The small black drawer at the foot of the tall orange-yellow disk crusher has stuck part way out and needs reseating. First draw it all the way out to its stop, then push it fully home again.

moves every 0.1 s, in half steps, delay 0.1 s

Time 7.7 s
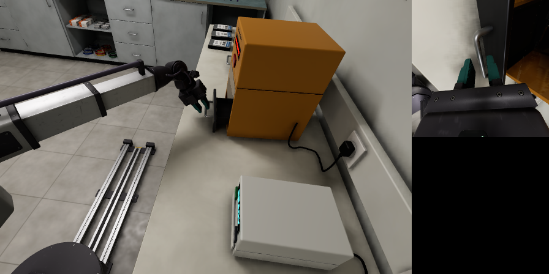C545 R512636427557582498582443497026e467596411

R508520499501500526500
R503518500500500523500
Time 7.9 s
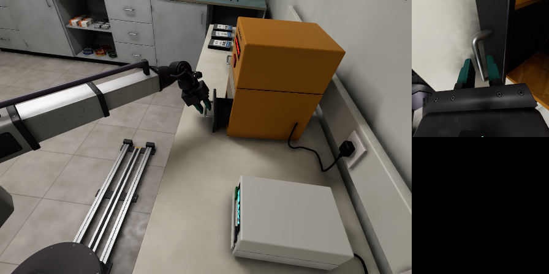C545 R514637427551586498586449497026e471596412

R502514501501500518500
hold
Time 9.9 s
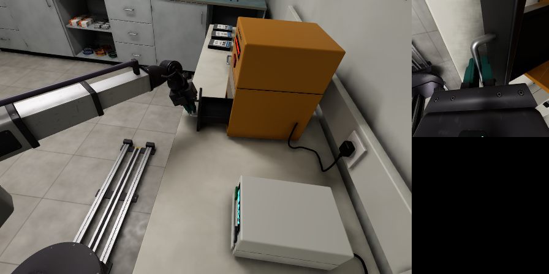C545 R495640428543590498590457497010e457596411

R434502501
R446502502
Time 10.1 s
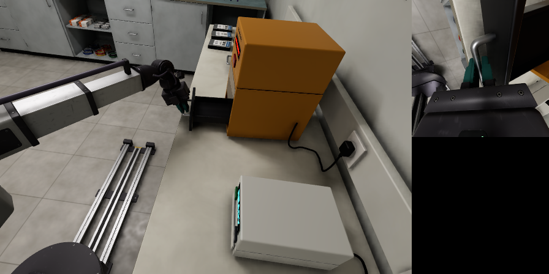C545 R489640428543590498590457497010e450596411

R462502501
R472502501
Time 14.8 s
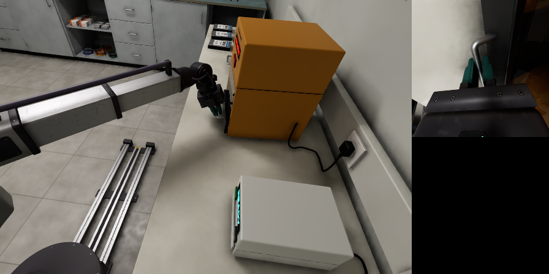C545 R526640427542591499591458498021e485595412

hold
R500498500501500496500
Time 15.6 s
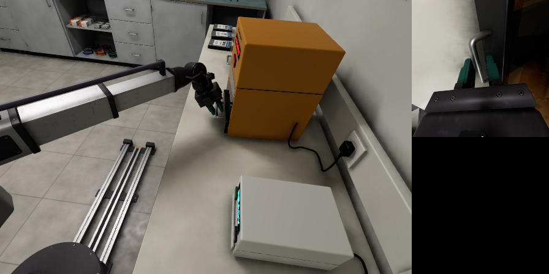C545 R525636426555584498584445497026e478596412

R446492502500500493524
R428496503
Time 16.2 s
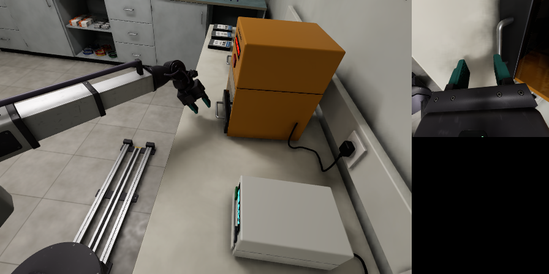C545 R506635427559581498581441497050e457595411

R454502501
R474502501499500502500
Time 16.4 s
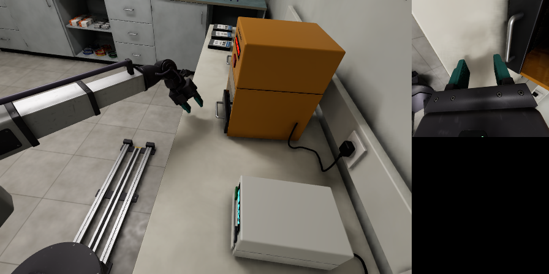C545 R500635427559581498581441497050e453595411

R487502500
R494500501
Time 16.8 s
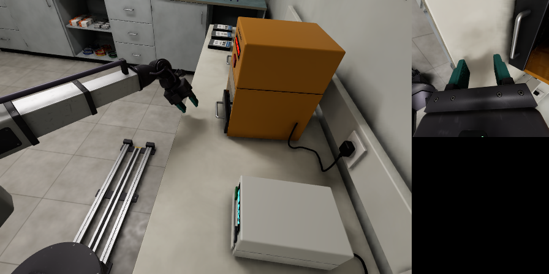C545 R497635427559581498581441497050e451595411

hold
hold
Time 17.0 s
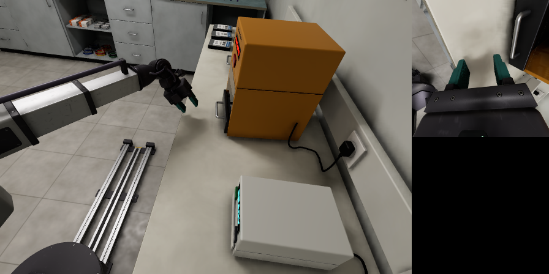C545 R497635428559581498581441497050e451595411

hold
hold
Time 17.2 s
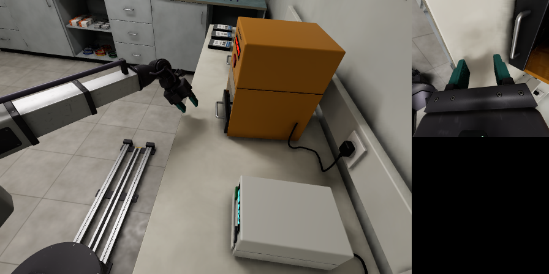C545 R497635428559581498581441497050e451595411

hold
hold
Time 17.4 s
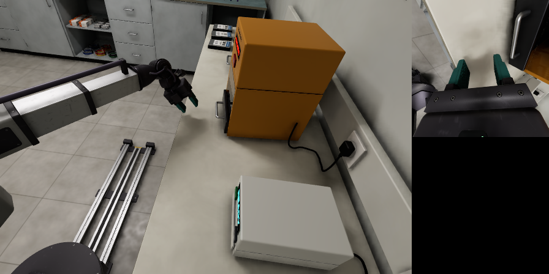C545 R497635428559581498581441497050e451595411

hold
hold
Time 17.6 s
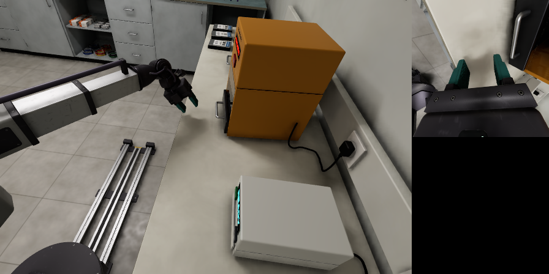C545 R497635428559581498581441497050e451595411

done
